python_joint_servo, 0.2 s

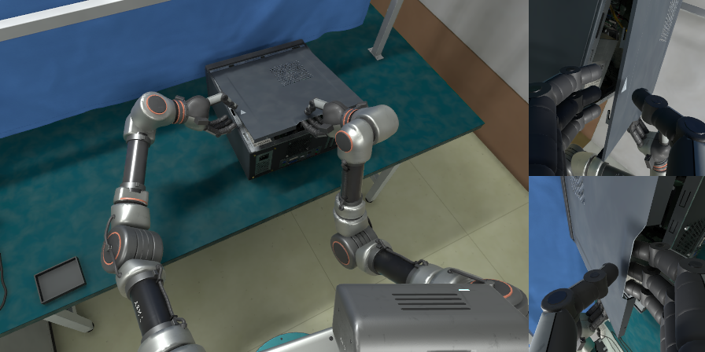R joints 39 -11 -7 118 5 -106 172, 668 -167 1004, 73 29 -62, -57 -24 -79, 6, tips 0 -8 144, 23 20 146, 0 16 148, -23 14 147. L joints 67 16 -45 45 -77 72 -53, 753 41 972, 14 -86 -49, 35 -42 84, 30, tips 0 25 145, 23 -23 147, 0 -23 147, -23 -23 147. Torso joints 611. Base. Camera 103 187 1786, 46 -19 -87, -30 -95 5
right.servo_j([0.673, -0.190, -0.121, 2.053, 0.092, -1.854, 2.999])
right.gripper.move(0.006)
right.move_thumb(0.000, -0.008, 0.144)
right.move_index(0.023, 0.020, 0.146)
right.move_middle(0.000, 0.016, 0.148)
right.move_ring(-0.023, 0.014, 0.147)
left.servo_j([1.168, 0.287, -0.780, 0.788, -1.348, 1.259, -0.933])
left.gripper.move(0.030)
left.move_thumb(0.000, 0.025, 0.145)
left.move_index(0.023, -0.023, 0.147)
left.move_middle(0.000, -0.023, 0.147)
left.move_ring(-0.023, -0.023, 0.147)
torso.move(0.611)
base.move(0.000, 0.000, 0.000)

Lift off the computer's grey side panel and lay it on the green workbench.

right.servo_j([0.684, -0.191, -0.119, 2.051, 0.093, -1.861, 3.000])
right.gripper.move(0.000)
right.move_thumb(0.000, 0.014, 0.131)
right.move_index(0.023, 0.007, 0.142)
right.move_middle(0.000, -0.002, 0.140)
right.move_ring(-0.023, -0.002, 0.141)
left.servo_j([1.183, 0.250, -0.789, 0.746, -1.353, 1.245, -0.943])
left.move_index(0.023, -0.022, 0.147)
left.move_middle(0.000, -0.022, 0.147)
left.move_ring(-0.023, -0.022, 0.147)
